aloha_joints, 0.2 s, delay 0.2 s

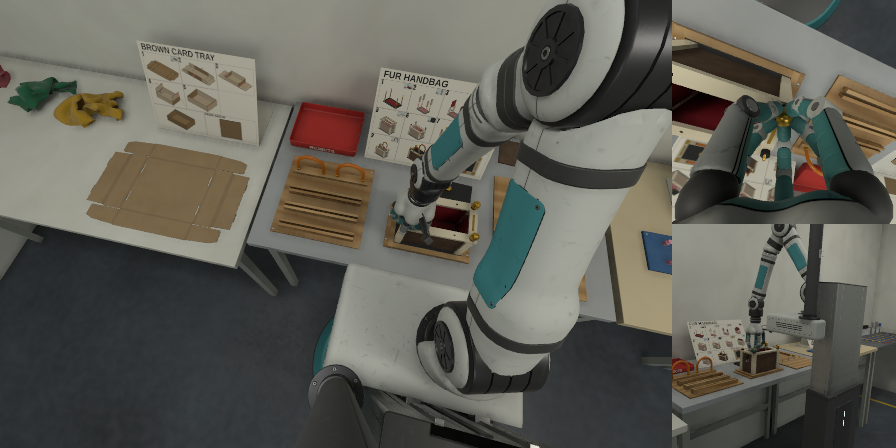R joints -16 25 140 -2 15 -40, 378 89 153, 0 -1 -100, 53 85 0, 15, tips 0 -16 146, 15 -5 146, 8 13 146, -9 12 146, -14 -4 146. Torso joints 874. Base. Camera 0 201 938, 38 9 -92, 24 -97 0
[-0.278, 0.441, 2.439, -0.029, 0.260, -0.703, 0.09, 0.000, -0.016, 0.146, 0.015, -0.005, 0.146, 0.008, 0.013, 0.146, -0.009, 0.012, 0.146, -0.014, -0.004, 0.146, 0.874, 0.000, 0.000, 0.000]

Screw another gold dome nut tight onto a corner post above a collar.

[-0.279, 0.442, 2.436, -0.006, 0.267, 0.123, 0.00, 0.000, 0.002, 0.135, -0.008, 0.004, 0.129, -0.007, -0.009, 0.128, 0.006, -0.009, 0.129, 0.011, 0.003, 0.129, 0.874, 0.000, 0.000, 0.000]
